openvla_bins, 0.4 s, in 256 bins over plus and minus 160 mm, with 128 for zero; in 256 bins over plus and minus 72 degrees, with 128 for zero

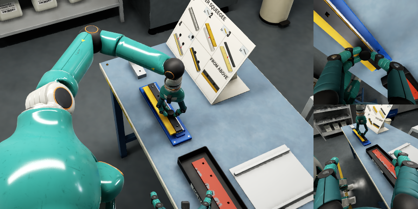R 66 247 933, 4 -40 91, 100 3 -4, 126, tips 0 -75 146, 12 74 147, -12 74 147. L 55 30 1335, 0 63 78, 94 27 -21, 19, tips 0 18 146, 12 -18 146, -12 -17 146. Base. Camera 1120, 1 -63 -77

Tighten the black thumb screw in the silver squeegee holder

128 128 128 128 128 128 255 128 128 128 128 128 128 128 128 128 127 128 128 127 184 198 8 128 128 128 128 128 128 128 128 128 128 128 128
